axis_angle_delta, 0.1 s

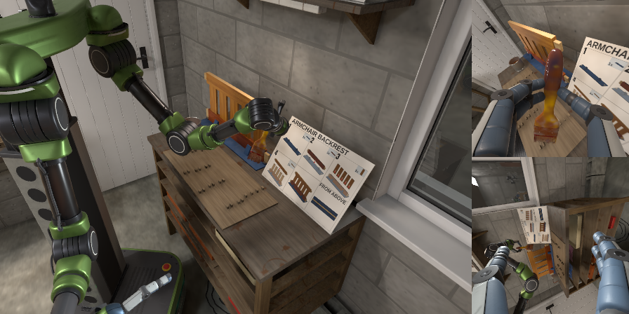R 403 -459 218, 65 67 -35, -29 -21 -93, 126, tips 0 -75 146, 12 74 147, -12 74 147. L 640 166 333, -17 82 -54, 93 -4 -37, 17, tips 0 19 145, 12 -16 146, -12 -14 146. Base. Camera 617 -818 901, -8 81 -59, 100 10 0

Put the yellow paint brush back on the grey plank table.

right position: 0.0 0.0 0.0; thumb: 0.0 0.0 0.0; index: 0.0 0.0 0.0; middle: 0.0 0.0 0.0
left position: 1.5 -4.3 -4.1; rotation: -0.80 0.19 -0.57 12.2; gripper: 0.3; thumb: 0.0 -2.3 -1.0; index: 0.0 1.8 -0.7; middle: 0.0 1.9 -0.8
base: 0.0 0.0 0.0
